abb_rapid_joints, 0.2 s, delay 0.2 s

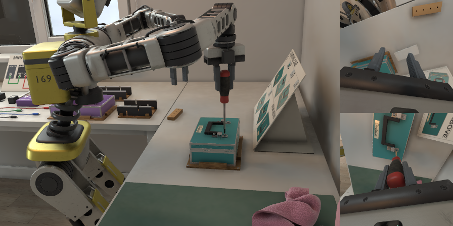R joints 102 26 -89 90 -79 96 -35, 460 -82 250, 0 1 -100, 99 16 0, 29. L joints 108 57 -100 127 101 -89 24, 341 201 201, 0 0 -100, 71 71 0, 52. Torso joints 349. Base. Camera 281 -1114 552, 1 94 -34, 100 -3 -6
T_ROB_R: MoveAbsJ [102.1,25.9,-88.7,89.7,-78.6,96.1,-34.9], vmax, fine, tool0;
T_ROB_R: g_MoveTo 29.1;
T_ROB_L: MoveAbsJ [108.0,57.3,-100.0,127.4,100.8,-88.5,24.1], vmax, fine, tool0;
T_ROB_L: g_MoveTo 51.9;
Set_torso [349.4];
Set_base [0.0,0.0,0.0];

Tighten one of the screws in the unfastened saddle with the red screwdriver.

T_ROB_R: MoveAbsJ [100.6,25.4,-86.6,88.9,-79.9,98.2,-89.6], vmax, fine, tool0;
T_ROB_R: g_MoveTo 0.4;
T_ROB_L: MoveAbsJ [108.0,57.3,-100.1,127.5,100.7,-88.5,24.1], vmax, fine, tool0;
Set_base [-0.2,0.0,0.0];
